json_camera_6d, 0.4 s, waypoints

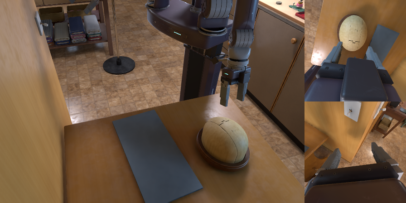R -366 -478 1175, -63 77 -6, -77 -61 21, 94. L 295 -7 865, 2 91 41, -86 23 -46, 77. Base. Camera 816, 1 -76 -65
{"right": {"position": [-0.366, -0.478, 1.175], "rotation": [-0.128, -0.178, -0.976, -0.765, -0.608, 0.212], "gripper": 0.094}, "left": {"position": [0.295, -0.007, 0.865], "rotation": [0.514, 0.348, -0.784, -0.857, 0.225, -0.463], "gripper": 0.077}, "base": [0.000, 0.000, 0.000]}

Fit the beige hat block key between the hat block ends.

{"done": true}
